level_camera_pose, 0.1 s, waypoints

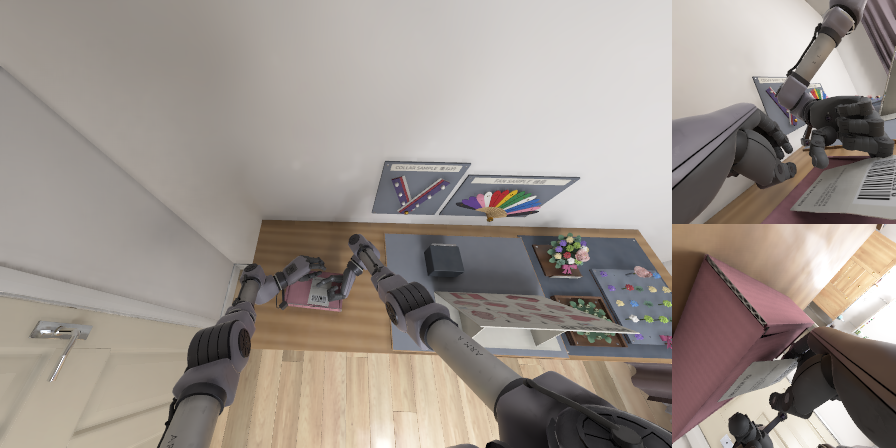R -55 842 188, -98 7 -17, 18 40 -90, 16, tips 15 25 124, 22 68 126, 5 43 74, -11 40 66, -27 38 59. L -59 831 265, 70 68 24, -50 69 -52, 12, tips 15 -33 124, 22 -60 125, 5 -60 125, -11 -40 66, -27 -38 60. Base. Camera 1722, 0 87 49, 100 0 0
R486711297402507483518540410016t500500500i500500500m500500500r500500500l500500500 L485708316570568524450569448012t500500500i500500500m500500500r500500500l500500500 B500500500

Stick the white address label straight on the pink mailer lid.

R486711297402507483518540410017t500500499l500500499 L485707316570568522449569449012t500501500
